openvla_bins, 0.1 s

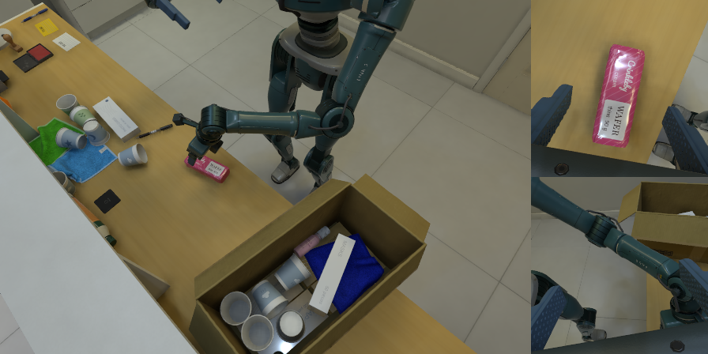R -138 -363 668, 73 65 20, -52 72 -46, 110. L -195 -82 944, -33 26 91, 51 -76 40, 88. Camera 907, -6 -49 -87

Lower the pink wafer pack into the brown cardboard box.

128 128 128 128 128 128 255 128 129 129 128 128 128 204
